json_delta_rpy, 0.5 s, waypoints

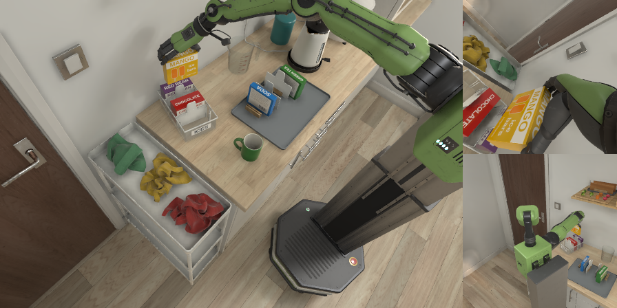R 384 -796 301, -1 -42 -91, 100 -7 2, 96, tips 16 -21 117, 22 117 117, 4 116 119, -12 113 118. Base. Camera 801 -50 1049, -37 -36 -85, -80 59 10

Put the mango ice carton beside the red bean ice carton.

{"arm": {"position": {"x": 0.2, "y": 0.8, "z": -34.2}, "rotation": {"roll": 0.0, "pitch": 0.0, "yaw": 0.2}, "thumb": {"thumb_x": -1.6, "thumb_y": 6.6, "thumb_z": 2.1}, "index": {"index_x": -0.3, "index_y": -11.7, "index_z": 4.3}, "middle": {"middle_x": -0.5, "middle_y": -6.0, "middle_z": 1.8}, "ring": {"ring_x": -0.1, "ring_y": 0.5, "ring_z": -0.4}}}
